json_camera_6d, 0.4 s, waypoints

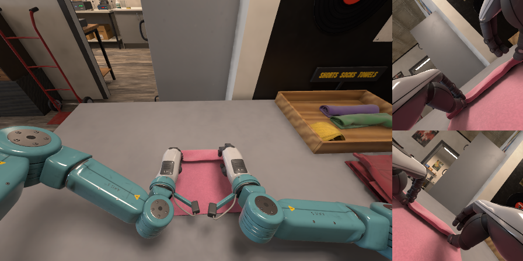R 87 98 505, -11 17 98, -1 -98 17, 21, tips 15 29 124, 21 65 125, 4 65 125. L -59 98 533, 9 8 99, 1 100 -9, 0, tips 16 -38 125, 22 -49 125, 6 -50 126. Base. Head 0 43. Camera 1285, 0 -73 -68
{"right": {"position": [0.087, 0.098, 0.505], "rotation": [-0.994, -0.004, -0.107, -0.015, -0.985, 0.172], "gripper": 0.021, "thumb": [0.015, 0.029, 0.124], "index": [0.021, 0.065, 0.125], "middle": [0.004, 0.065, 0.125]}, "left": {"position": [-0.059, 0.098, 0.533], "rotation": [0.996, -0.021, -0.086, 0.014, 0.996, -0.086], "gripper": 0.000, "thumb": [0.016, -0.038, 0.125], "index": [0.022, -0.049, 0.125], "middle": [0.006, -0.050, 0.126]}, "base": [0.000, 0.000, 0.000], "head": [0.000, 0.749]}

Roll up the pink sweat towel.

{"right": {"position": [0.086, 0.087, 0.500], "rotation": [-0.995, -0.022, -0.100, -0.007, -0.959, 0.282], "gripper": 0.026, "thumb": [0.015, 0.026, 0.124], "index": [0.021, 0.067, 0.125], "middle": [0.004, 0.068, 0.125]}, "left": {"position": [-0.059, 0.098, 0.533], "rotation": [0.996, -0.022, -0.086, 0.014, 0.996, -0.086], "gripper": 0.000, "thumb": [0.020, -0.074, 0.107], "index": [0.018, -0.026, 0.113], "middle": [0.005, -0.037, 0.119]}, "base": [0.000, 0.000, 0.000], "head": [0.000, 0.749]}
